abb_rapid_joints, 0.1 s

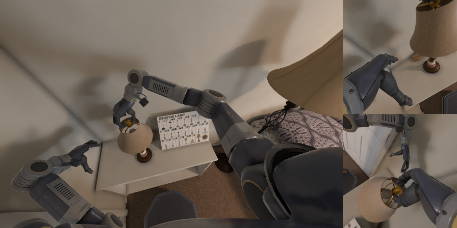R joints 1 77 -72 58 99 -77 -56, 483 119 466, 0 -1 -100, -31 95 -1, 34, tips 15 22 124, 24 71 125, 6 72 125, -10 40 65, -21 39 59. L joints 19 4 23 111 32 -94 -35, 394 315 343, -2 -21 -98, -100 9 0, 96, tips 15 22 117, 21 -115 120, 4 -117 119, -12 -117 115, -28 -113 96. Torso joints 820. Base. Camera 109 -17 936, 62 -15 -77, -23 -97 0
T_ROB_R: MoveAbsJ [0.8,76.9,-71.9,58.3,99.1,-76.5,-55.8], vmax, fine, tool0;
T_ROB_R: g_MoveTo 34.0;
T_ROB_R: Set_thumb [14.9,22.3,124.3];
T_ROB_R: Set_index [23.8,70.9,125.3];
T_ROB_R: Set_middle [5.9,71.7,125.3];
T_ROB_R: Set_ring [-9.6,39.9,65.4];
T_ROB_R: Set_little [-21.3,39.2,58.8];
T_ROB_L: MoveAbsJ [19.0,4.5,22.7,110.5,32.2,-93.7,-34.7], vmax, fine, tool0;
T_ROB_L: g_MoveTo 96.0;
T_ROB_L: Set_thumb [15.3,21.8,117.1];
T_ROB_L: Set_index [20.6,-115.1,120.1];
T_ROB_L: Set_middle [3.9,-116.5,119.4];
T_ROB_L: Set_ring [-12.4,-116.8,115.4];
T_ROB_L: Set_little [-28.1,-112.5,96.4];
Set_torso [820.1];
Set_base [0.0,0.0,0.0];

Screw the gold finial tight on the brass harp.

T_ROB_R: MoveAbsJ [-7.6,79.3,-69.2,42.6,103.7,-89.8,-80.1], vmax, fine, tool0;
T_ROB_R: g_MoveTo 34.2;
T_ROB_R: Set_thumb [15.0,22.2,124.3];
T_ROB_R: Set_middle [5.8,71.7,125.2];
T_ROB_R: Set_little [-21.1,39.3,58.9];
T_ROB_L: MoveAbsJ [19.0,4.4,22.7,110.6,32.3,-93.7,-34.7], vmax, fine, tool0;
T_ROB_L: Set_thumb [15.3,22.0,117.0];
T_ROB_L: Set_index [21.2,-118.3,117.5];
T_ROB_L: Set_ring [-12.3,-116.4,115.3];
T_ROB_L: Set_little [-28.5,-113.4,95.0];
Set_base [0.2,-0.1,0.0];
